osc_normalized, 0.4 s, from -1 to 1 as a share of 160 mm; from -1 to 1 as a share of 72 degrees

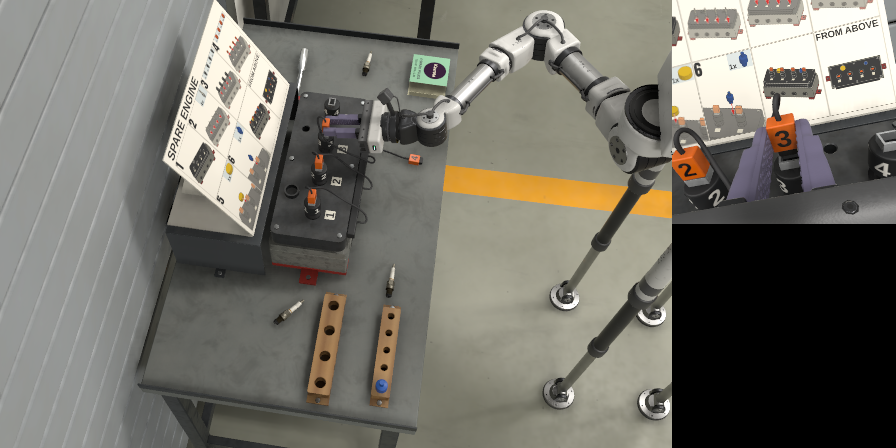R 883 -12 243, 98 1 -18, 1 -100 0, 21. Base. Camera 704 1016 1681, 8 -48 -87, -99 -16 0

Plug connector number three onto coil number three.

[0.003, 0.004, -0.020, -0.001, -0.006, 0.001, 1.00, 0.000, 0.000, 0.000]
